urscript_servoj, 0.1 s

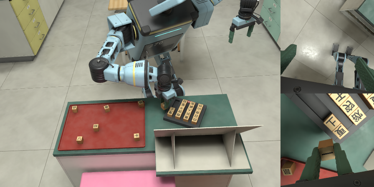R joints 125 43 -93 107 -89 88 -35, 504 -197 93, -1 -1 -100, 99 16 -1, 25. L joints 16 129 34 117 128 -83 42, 413 312 282, 0 0 -100, 0 -100 0, 110. Torso joints 311. Base. Camera 1286 -592 1056, -67 23 -71, 40 91 -8
servoj([2.1847, 0.7518, -1.6243, 1.8643, -1.5524, 1.5441, -0.6158]) # right
rq_move(197) # right
servoj([0.2822, 2.2544, 0.5857, 2.0433, 2.2353, -1.4421, 0.7347]) # left
rq_move(0) # left
set_torso([0.311])
set_base([0.000, 0.000, 0.0000])

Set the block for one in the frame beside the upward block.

servoj([2.1717, 0.6662, -1.6117, 1.8606, -1.5604, 1.5463, -0.8429]) # right
rq_move(255) # right
